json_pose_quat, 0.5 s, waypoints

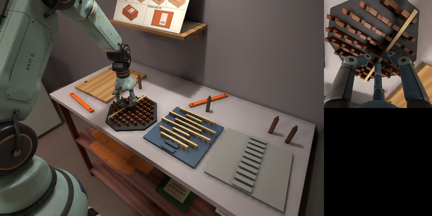R 458 103 903, -2 -7 -100, 11 99 -7, 19, tips 0 -17 147, 15 9 147, -15 9 147. Camera -14 -469 1455, 61 48 -63, 60 -80 -3
{"arm": {"position": [0.458, 0.103, 0.903], "rotation": [0.006, -0.058, -0.998, 0.033], "gripper": 0.019, "thumb": [0.000, -0.017, 0.147], "index": [0.015, 0.009, 0.147], "middle": [-0.015, 0.009, 0.147]}}

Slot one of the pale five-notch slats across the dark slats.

{"arm": {"position": [0.448, 0.040, 0.920], "rotation": [0.005, -0.212, -0.977, 0.028], "thumb": [0.000, -0.017, 0.146]}}
